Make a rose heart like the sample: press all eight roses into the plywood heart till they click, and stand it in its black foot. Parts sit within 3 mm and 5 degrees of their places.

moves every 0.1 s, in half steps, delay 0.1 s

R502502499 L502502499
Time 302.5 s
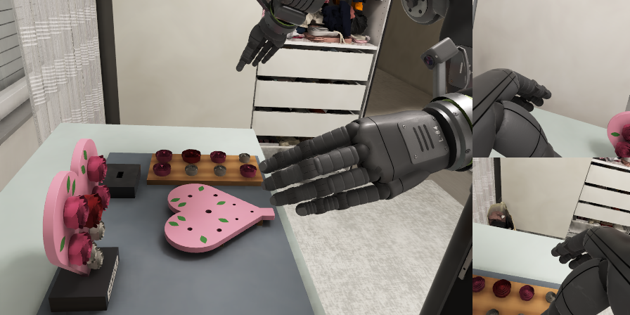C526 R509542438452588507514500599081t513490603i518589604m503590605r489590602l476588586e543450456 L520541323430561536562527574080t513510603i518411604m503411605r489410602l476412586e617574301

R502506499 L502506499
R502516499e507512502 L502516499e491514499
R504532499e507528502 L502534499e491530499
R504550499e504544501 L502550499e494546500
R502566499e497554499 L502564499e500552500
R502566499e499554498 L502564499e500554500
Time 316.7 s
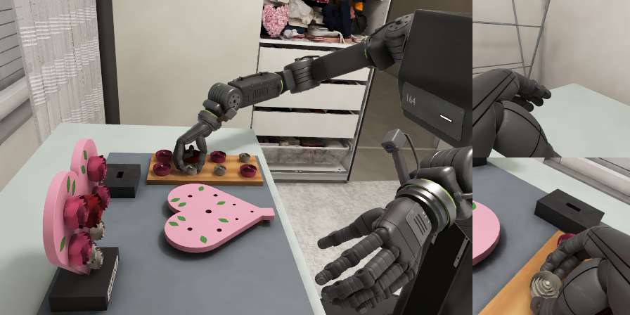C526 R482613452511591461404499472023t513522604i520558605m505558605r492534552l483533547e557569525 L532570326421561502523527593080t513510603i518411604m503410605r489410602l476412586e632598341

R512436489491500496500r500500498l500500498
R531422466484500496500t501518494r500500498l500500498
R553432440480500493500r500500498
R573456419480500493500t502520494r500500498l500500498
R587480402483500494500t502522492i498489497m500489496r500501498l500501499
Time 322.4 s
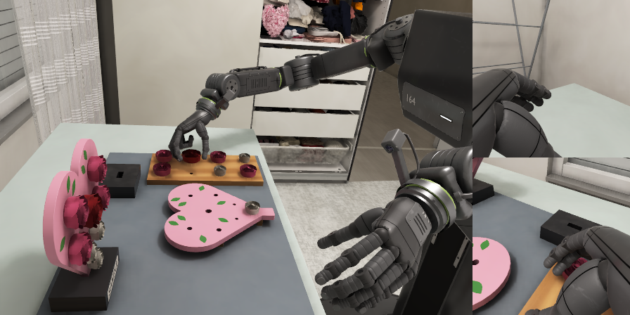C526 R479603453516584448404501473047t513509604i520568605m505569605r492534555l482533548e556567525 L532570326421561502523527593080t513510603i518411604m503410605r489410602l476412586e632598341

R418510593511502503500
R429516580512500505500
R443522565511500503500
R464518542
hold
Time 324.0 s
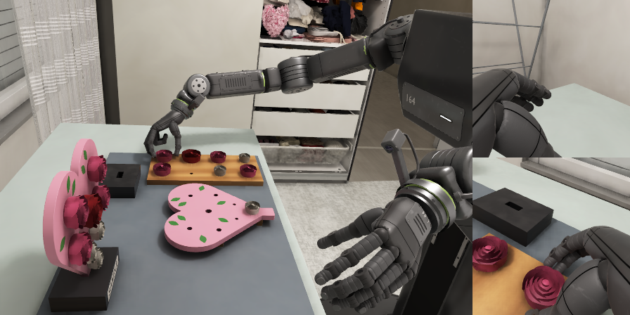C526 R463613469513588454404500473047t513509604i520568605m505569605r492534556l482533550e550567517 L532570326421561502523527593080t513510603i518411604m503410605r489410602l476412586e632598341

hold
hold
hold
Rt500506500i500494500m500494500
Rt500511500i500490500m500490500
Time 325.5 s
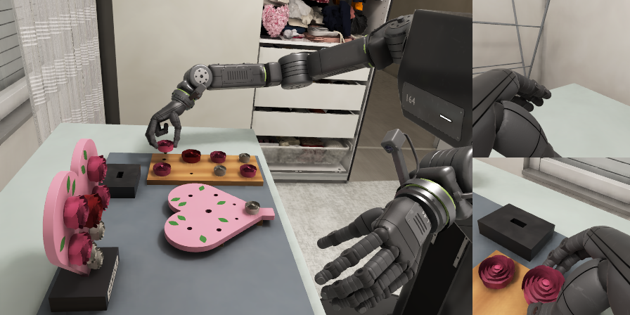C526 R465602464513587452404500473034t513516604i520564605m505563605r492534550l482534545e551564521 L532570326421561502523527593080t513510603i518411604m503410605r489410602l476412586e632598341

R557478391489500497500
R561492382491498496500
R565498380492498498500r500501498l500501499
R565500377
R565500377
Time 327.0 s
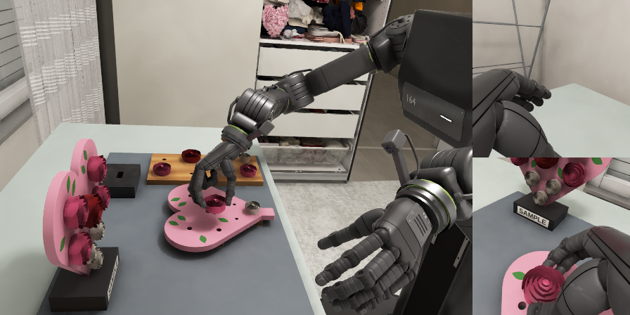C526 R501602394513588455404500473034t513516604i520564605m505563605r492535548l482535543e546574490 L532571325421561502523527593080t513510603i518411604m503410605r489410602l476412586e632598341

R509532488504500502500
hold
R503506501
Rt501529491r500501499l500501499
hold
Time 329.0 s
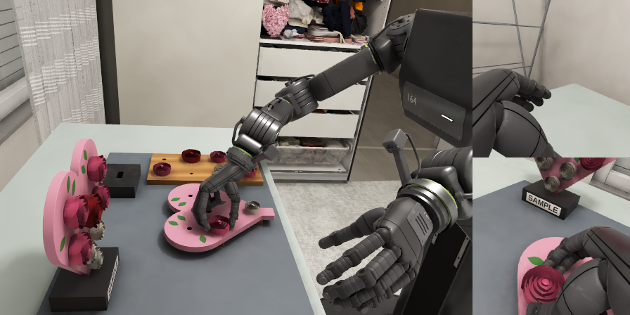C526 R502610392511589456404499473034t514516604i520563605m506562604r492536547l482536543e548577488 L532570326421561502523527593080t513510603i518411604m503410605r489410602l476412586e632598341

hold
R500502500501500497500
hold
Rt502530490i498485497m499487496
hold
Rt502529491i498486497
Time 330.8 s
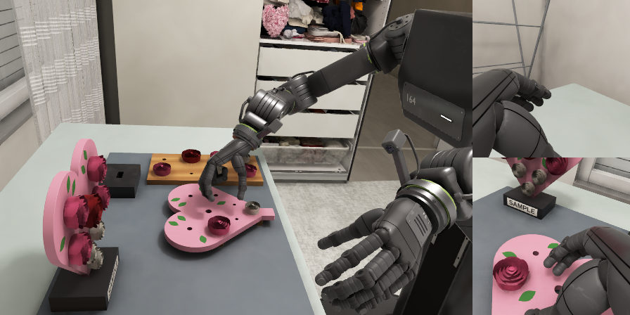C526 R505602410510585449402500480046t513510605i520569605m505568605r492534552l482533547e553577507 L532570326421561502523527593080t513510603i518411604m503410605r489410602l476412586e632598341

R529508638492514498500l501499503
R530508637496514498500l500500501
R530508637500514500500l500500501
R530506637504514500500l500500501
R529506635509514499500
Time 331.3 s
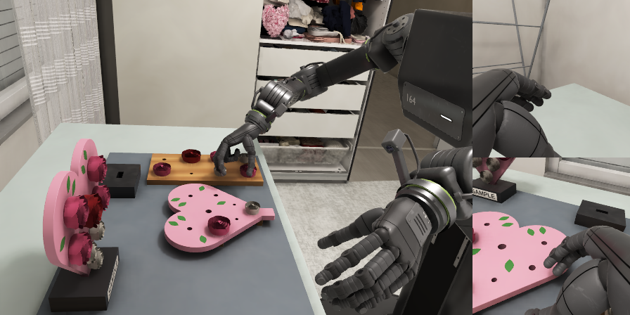C526 R511603438505584445400500491046t513510605i520568605m505568605r492534555l482533549e566572532 L532570326421561502523527593080t513510603i518411604m503410605r489410602l476412586e632598341

R529506635513514499500e561426594
R528508634516514500500l500500501e560418585
R527510632519514501500e560414576
R525516620521514500500e554422561
R521522601518512499500
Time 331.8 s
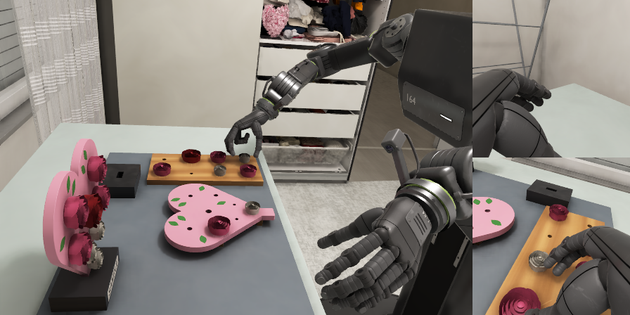C526 R516605465500589454400500501046t513510605i520568605m505568605r492534555l482533550e579558549 L532570326421561502523527593080t513510603i518411604m503410605r489410602l476412586e632598341

R515520570513508499500
R510514538
hold
R503504505
hold
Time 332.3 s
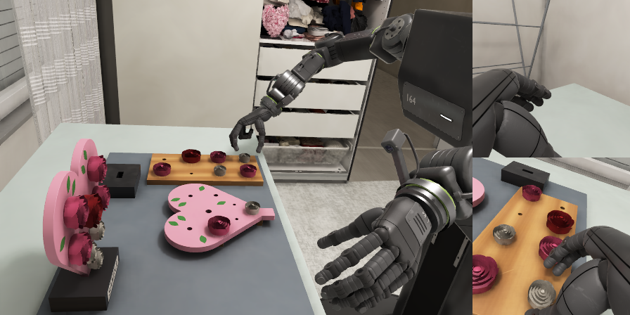C526 R517607474499591459400500504046t513510605i520568605m505568605r492534555l482533550e583552553 L532570326421561502523527593080t513510603i518411604m503410605r489410602l476412586e632598341

hold
R498512501t500504500i500497500m500497500
R496522500t500505500i500495500m500496500
R496532500m500496500
R497534499t500504500i500498500m500498500
R500526500t500514498i500494499m500494499r500500498l500500498
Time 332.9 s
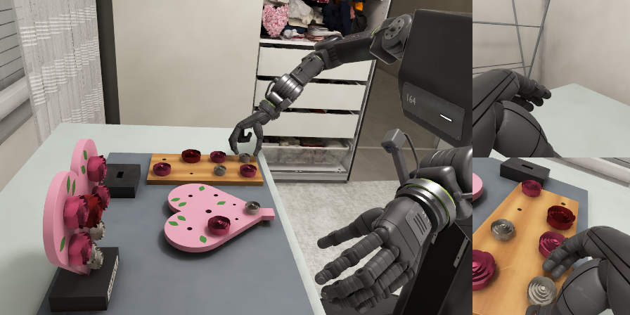C526 R516611475499591460400500504037t513514605i520564605m505564605r492534555l482533550e583554552 L532570326421561502523527593080t513510603i518411604m503410605r489410602l476412586e632598341

R502516499t500504500i500498500m500499500r499500500l501500500
Rt499498500i501500500
Rm500502501r500500501l500500501
Ri500501500
hold
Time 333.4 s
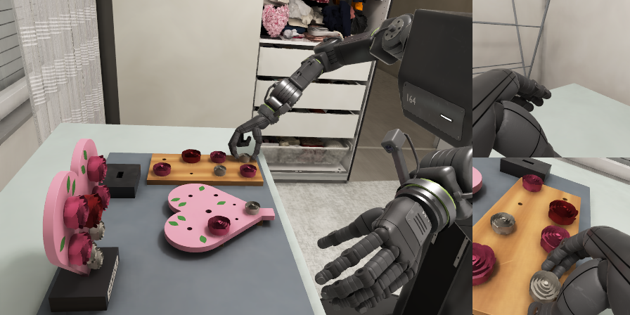C526 R516613474499591460400500504035t512515604i520563605m505563605r492534555l482533550e583556551 L532570326421561502523527593080t513510603i518411604m503410605r489410602l476412586e632598341

Rt500505500i500494500m500495500
Rt500511500i500490500m500490500
Rt501508499i500497499m500497499
Rt502516496i499493498m499493497r500500498l501500498
Rt503526490i498489496m499489495
Rt503527490i498486496m499487495r500500497
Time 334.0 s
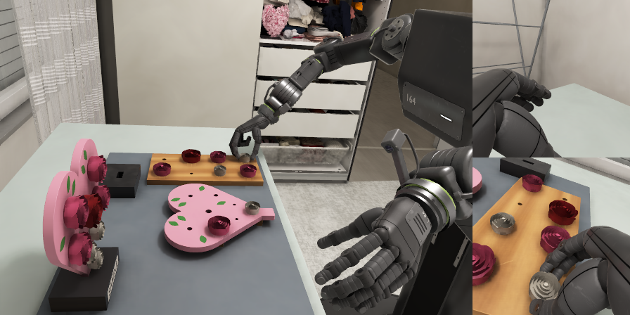C526 R516613475499591460400500504024t513522604i520559605m505559605r492534554l482533549e583556551 L532570326421561502523527593080t513510603i518411604m503410605r489410602l476412586e632598341

R502488499498500501500i498484496m500486495l501500498
R502464499r500500498
R501440486494500501500t502526490r500500498l500500498
R500426463487500501500r500500498l500500498
R498432432482498501500
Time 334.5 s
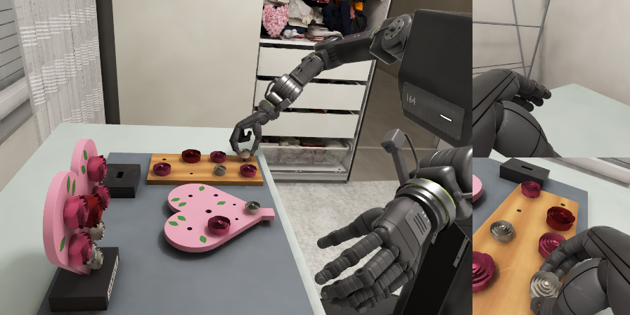C526 R516607473498591458400500504023t512522604i521558605m505558605r492533551l483533546e582553552 L532570326421561502523527593080t513510603i518411604m503410605r489410602l476412586e632598341

R494456402480498502500t503527489i498486495r500500498l500500498
R494478381482500501500
R492492371485500502500e436584424
R493498368489500502500r500501498l500501499
R492500366
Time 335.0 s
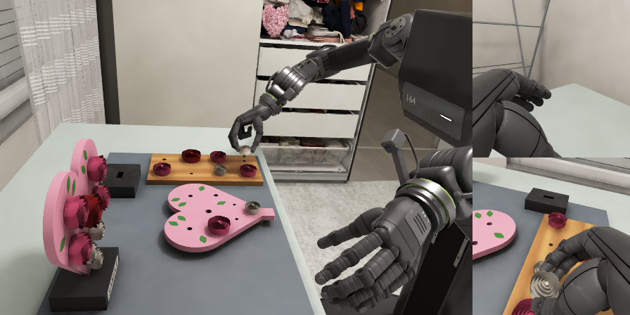C526 R515599452498585447400500504023t512523604i521557605m505558605r492533549l482533544e572567540 L532570326421562502523527593080t513510603i518411604m503410605r489410602l476412586e632598341

R492500366500500500500
R493500363504500500500
R493498363510500501500r499501499l500501499e427542362
R493498363514500501500e428526355
R494500365519500501500e426500356
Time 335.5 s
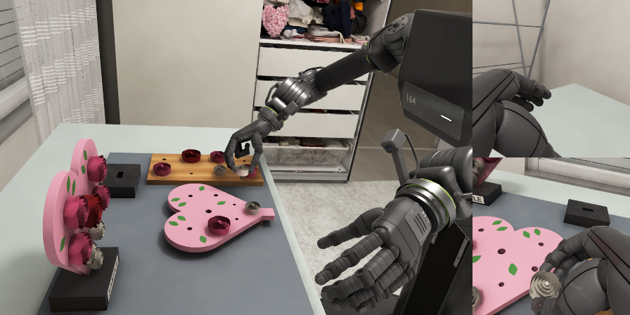C526 R513599425498586449400500504023t512523604i521557605m505558605r492535547l482534543e558579514 L532570326421562502523527593080t513510603i518411604m503410605r489410602l476412586e632598341

R494508370521500500500e423470362
R496520392521500500500e432456387
R497538430517500502500e452458424
R498540464e471470461
R500528488
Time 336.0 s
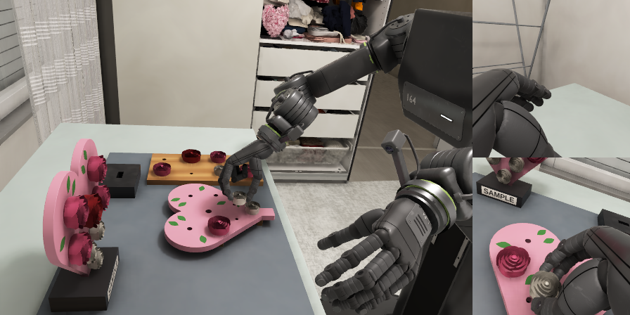C526 R511603403498592461400500504023t512523604i521557605m505558605r491535547l482535543e547574493 L532571325421561502523527594080t513510603i518411604m503410605r489410602l476412586e632598341

hold
R501506502
hold
hold
hold
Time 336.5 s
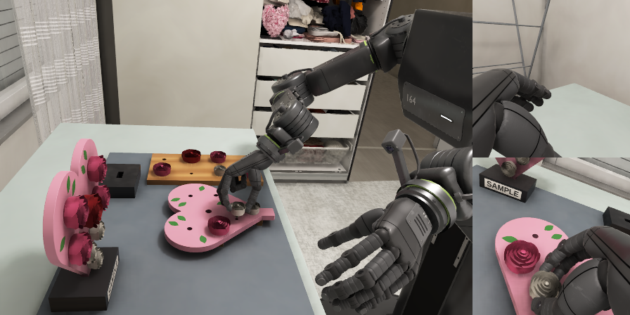C526 R511606402498592462400499504023t512523604i521557605m505558605r491535547l482535543e546573493 L532570326421561502523527593080t513510603i518411604m503410605r489410602l476412586e632598341

R501504502
R499506503
R499510503
R501512502
R501514502
R501516502
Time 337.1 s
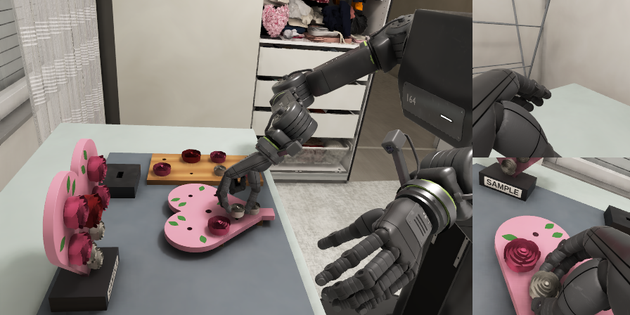C526 R511607402498592462400499504023t512523604i521557605m505558605r491535547l482535543e546574493 L532570326421561502523527593080t513510603i518411604m503410605r489410602l476412586e632598341

R501516502
R501518502
R501516502
R501516502500500500500
R501518502
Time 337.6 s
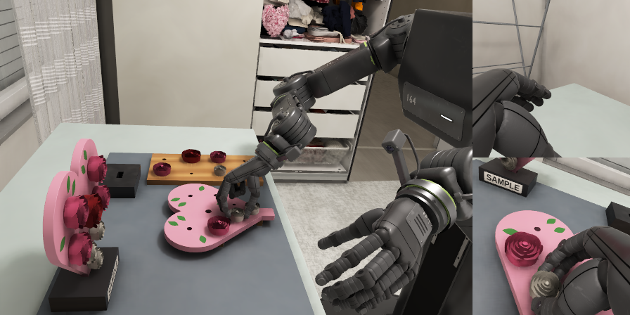C526 R511610402498592462400499504022t512523604i521558605m505558605r491535547l482535543e547575493 L532570326421561502523527593080t513510603i518411604m503410605r489410602l476412586e632598341

R501522502
R501526502
R501530502
R501502502
hold
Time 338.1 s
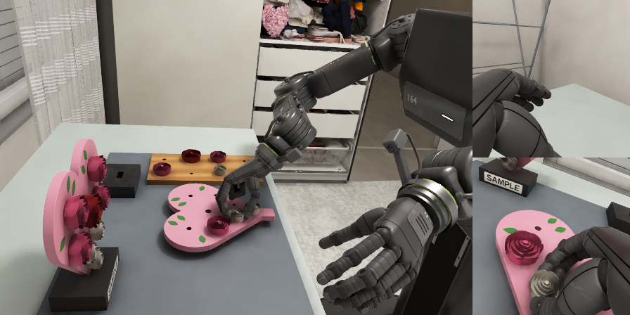C526 R511610402497592462400499504023t513523604i521558605m506558604r491535547l482535543e548575493 L532570326421561502523527593080t513510603i518411604m503410605r489410602l476412586e632598341

hold
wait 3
Rt501516495i498492498m500493497r500501500
R503502501t500501500i500499500m500499500r500501500
R503500501t500499500i500501500m500501500r500499500
R504496502t500498500i500501500m500501500r500499500
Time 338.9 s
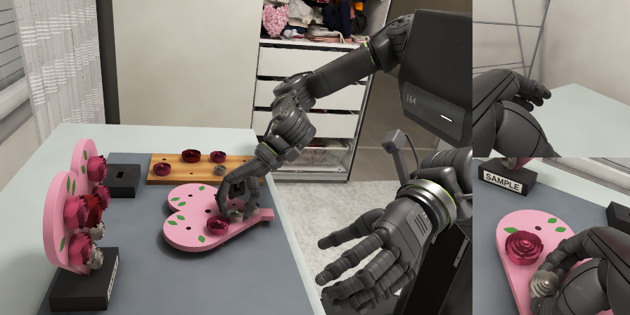C526 R511610402498593462400499504025t513521604i521559605m506559605r491535547l482535543e547575493 L532570326421561502523527593080t513510603i518411604m503410605r489410602l476412586e632598341

R504476502t500498500i500502500m500502500
R500456512496498500500t500498500i500502500m500502500e480464518
R493454548487492501500t500497500i500503500m500504500e486452568
R485468590477486500500t500496500i500502500m500503500r500500501l500500501
R478486623474480499500i499501500m500501500r500499505l500499503
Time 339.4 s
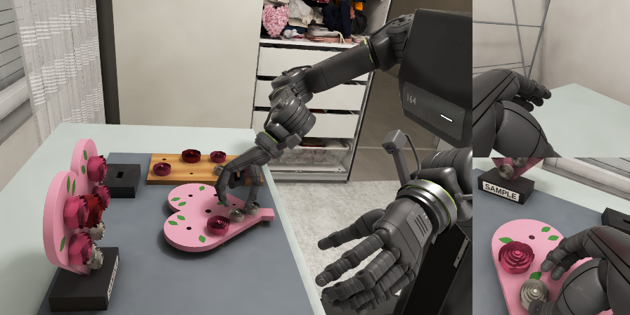C526 R510603407499590457400499501033t513518604i521563605m506563605r492534547l482535543e546570502 L532571325421561502523527593080t513510603i518411604m503410605r489410602l476412586e632598341

R476500638476478498500r500500504l501498503
R476506643486476499500r500500503l501499504
R476508643495476499500r500501503
R474510639507478500500r500500503l500500502
R474512635515478503500r500500503
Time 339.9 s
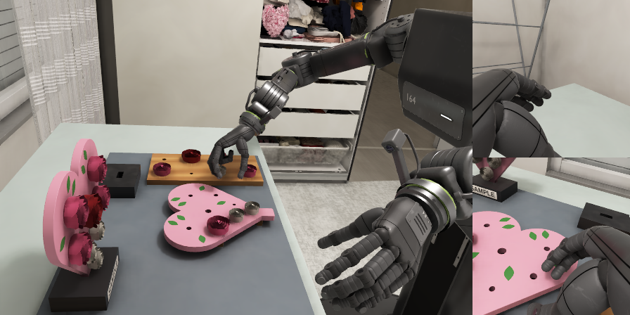C526 R505604435508586450401500484035t513516604i520563605m506563605r492534553l482533547e557562530 L532570326421561502523527593080t513510603i518411604m503410605r489410602l476412586e632598341

R478518619521482504500l500500501
R484524597519486505500r500500502l500500501
R491518561514490504500l500500501
R497512532l500500501
R500506512l500500501
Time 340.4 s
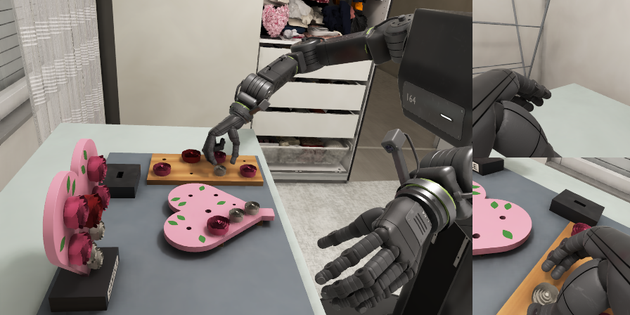C526 R502607454510591460403500474035t513516604i520563605m506563605r492534555l482533549e562555538 L532570326421561502523527593080t513510603i518411604m503410605r489410602l476412586e632598341

hold
hold
hold
R496510498
R494522497
R496532498
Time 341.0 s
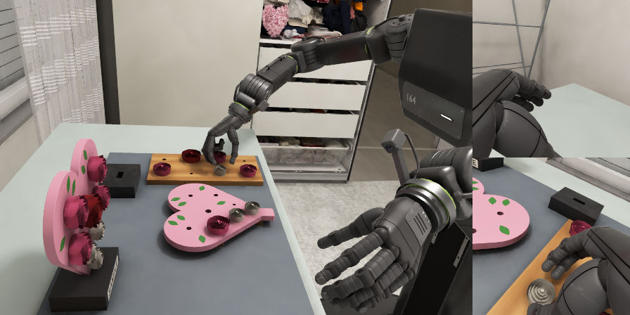C526 R501608454511591461403500474035t513516604i520563605m506563605r492534556l482533550e562556538 L532570326421561502523527593080t513510603i518411604m503410605r489410602l476412586e632598341

R499534498
R500526500
hold
hold
hold
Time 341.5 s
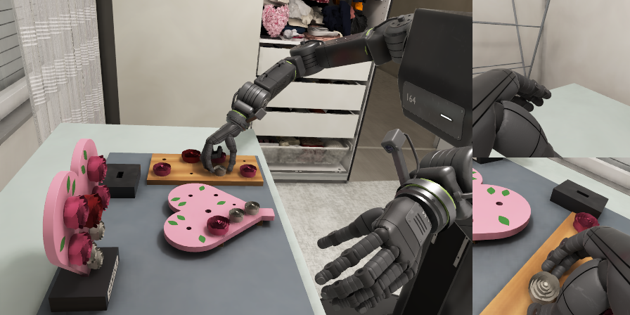C526 R500613454511591461403500474035t513516604i520563605m506563605r492534556l482533550e561558537 L532570326421561502523527593080t513510603i518411604m503410605r489410602l476412586e632598341

hold
Rt500502500i500498500m500498500
Rt500508500i500492500m500493500
Rt500502500i500498500m500499500
Rt501511498i499495499m500496499r500500498l501500499
Rt500503500i499498500m500499500r500499500l501500500
Rt501514496i499491498m499493498r500500498l501500499
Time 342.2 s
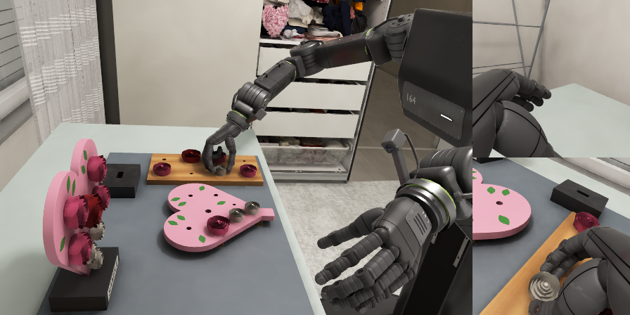C526 R500613454511591461403500474026t513521604i520559605m506559604r492534555l482533549e561558537 L532570326421561502523527593080t513510603i518411604m503410605r489410602l476412586e632598341

Rt502523492i499486496m499488496r500500497l500500498
Rt503527490i498485495m499487495r500500497
R503496501t502527490i498485495m500487495l500500498
R502476499497500499500r500500498l501500498
R502452496495500499500r500500498
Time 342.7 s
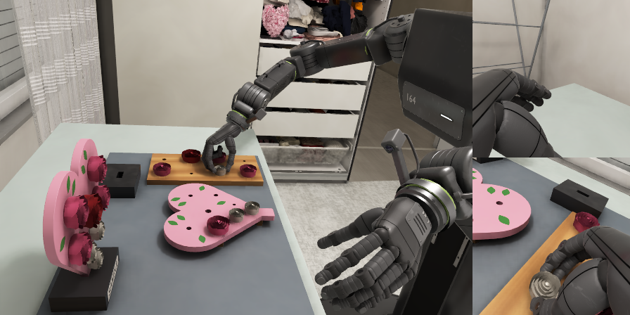C526 R500613454511591461403500474023t513522604i520557605m505557604r492534552l482533547e562557537 L532570326421561502523527593080t513510603i518411604m503410605r489410602l476412586e632598341

R507432475488500495500r500500498l500500498
R512426449481500495500e484478496
R521444416481500495500r500500498l500500498
R526466393486500496500
R530486376495500499500
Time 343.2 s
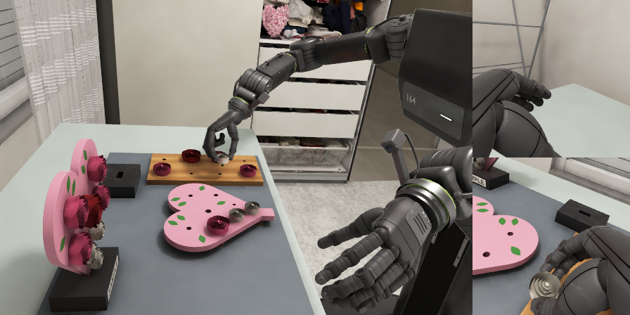C526 R502600445513587452403500474023t512522604i520557605m505557604r492534549l482533544e558556534 L532570326421561502523527593080t513510603i518411604m503410605r489410602l476412586e632598341

R531496369504500502500
R532504371515500505500t503527490r500501499l500501499
R530512379520500507500e442524388
R523528411520500507500
R515542445517500506500
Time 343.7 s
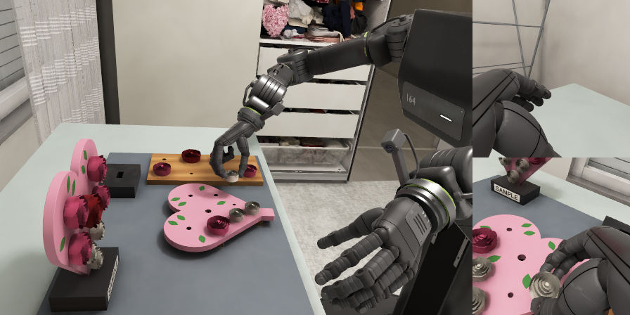C526 R508600419512590458403500474023t512522604i520557605m505557604r492534548l482534543e547563515 L532570326421561502523527593080t513510603i518411604m503410605r489410602l476412586e632598341

R509538476r499501499l500501500
hold
hold
hold
hold
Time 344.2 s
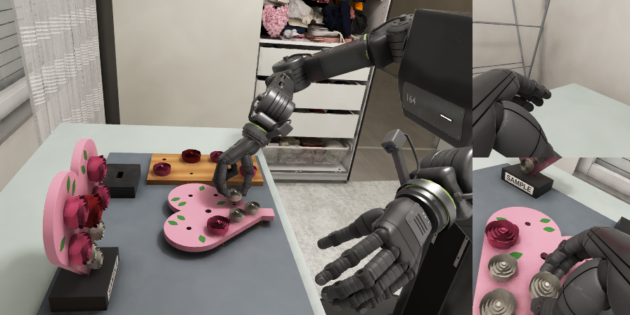C526 R509606415510593464403500474023t512522604i520557605m505557604r491535547l482535543e547565511 L532570326421561502523527593080t513510603i518411604m503410605r489410602l476412586e632598341

hold
R500504500
R500506500
R500510500
R502512499
R503514501
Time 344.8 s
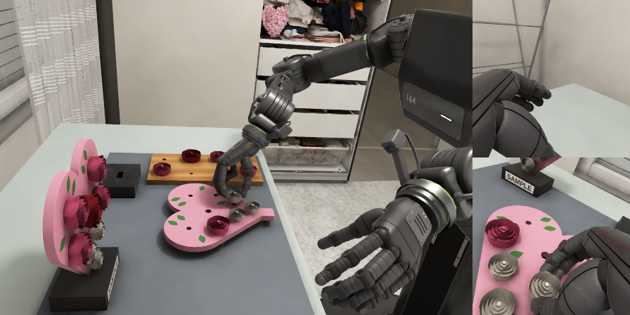C526 R509607414510593464403500474023t512522604i520557605m505557604r491535547l482535543e547566510 L532570326421561502523527593080t513510603i518411604m503410605r489410602l476412586e632598341

R503516501
R501516502
R500518500
R500516500
R503516501
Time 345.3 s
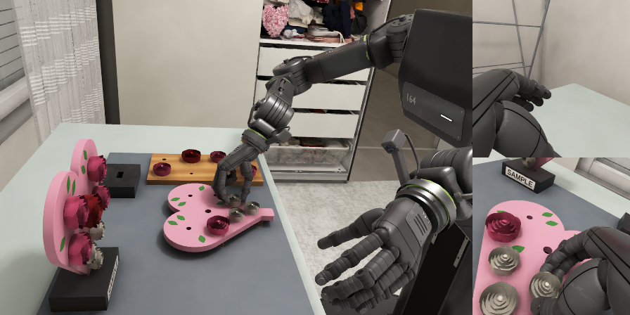C526 R509609414510593463403500474023t512522604i520557605m505557604r491535547l482535543e547567510 L532570326421561502523527593080t513510603i518411604m503410605r489410602l476412586e632598341

R501520502
R501524502
R501526502
R500502500
hold
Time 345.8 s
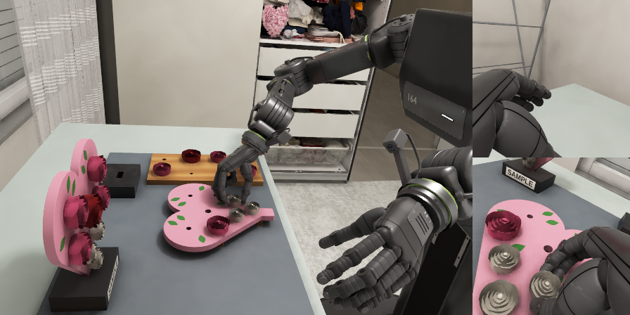C526 R509610415509592463403499474023t513522604i520557605m506557604r491535547l482535543e548568510 L532570326421561502523527593080t513510603i518411604m503410605r489410602l476412586e632598341

hold
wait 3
R503504501t502521493i498489497m499491497r500501500
R503502501t501507498i499496499m500497499
Rt500499500i500501500m500501500r500499500
R503498501t500499500i500501500r500499500
